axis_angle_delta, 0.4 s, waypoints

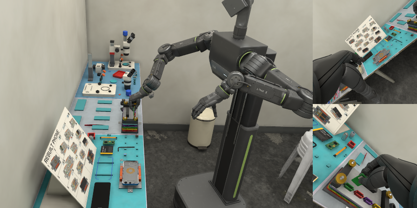R 546 -192 142, 3 -1 -100, 96 -28 4, 0, tips 14 35 104, 19 45 105, 5 44 105, -9 35 47, -18 35 43. L 387 324 386, 0 0 -100, -97 25 0, 81, tips 13 10 103, 18 -89 104, 3 -90 105, -11 -90 102, -24 -88 86. Base. Camera 991 1235 1016, -33 -81 -48, -94 34 7

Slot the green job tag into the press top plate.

right position: 0.0 0.2 -0.9; rotation: 0.65 -0.59 0.49 0.1; thumb: 0.3 3.2 -2.0; index: -0.3 -1.7 -0.9; middle: -0.2 -1.8 -1.2; ring: 0.0 0.0 0.0; little: 0.0 0.0 0.0
left position: -0.1 -0.1 0.0
base: 0.0 0.0 0.0
